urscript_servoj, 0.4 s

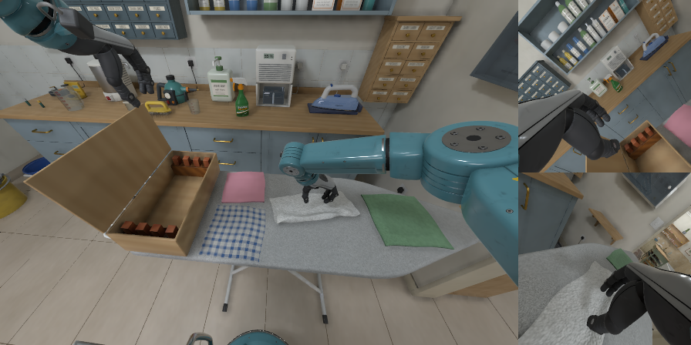R joints 99 10 -117 79 77 -96 147, 526 -147 931, 0 -1 -100, 23 -97 1, 49, tips 15 15 124, 21 79 125, 4 79 125. L joints 103 61 -57 112 71 -93 45, 502 302 1267, 20 -1 -98, -98 -1 -20, 36, tips 15 -21 124, 21 -72 126, 4 -72 125. Torso joints 336. Base. Head 6 43. Camera 141 8 1397, 73 7 -68, 10 -99 0
servoj([1.7284, 0.1721, -2.0393, 1.3769, 1.3450, -1.6805, 2.5589]) # right
rq_move(125) # right
set_thumb([0.015, 0.015, 0.124]) # right
set_index([0.021, 0.079, 0.125]) # right
set_middle([0.004, 0.079, 0.125]) # right
servoj([1.7988, 1.0729, -0.9956, 1.9584, 1.2400, -1.6151, 0.7905]) # left
rq_move(160) # left
set_thumb([0.015, -0.021, 0.124]) # left
set_index([0.021, -0.072, 0.126]) # left
set_middle([0.004, -0.072, 0.125]) # left
set_torso([0.336])
set_base([0.000, 0.000, 0.0000])
set_head([0.1007, 0.7516])

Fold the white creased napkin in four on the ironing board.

servoj([1.6814, 0.1618, -2.0545, 1.3534, 1.3098, -1.6497, 2.5624]) # right
rq_move(124) # right
set_middle([0.004, 0.080, 0.125]) # right
rq_move(159) # left
set_thumb([0.016, -0.022, 0.124]) # left
set_middle([0.004, -0.073, 0.125]) # left
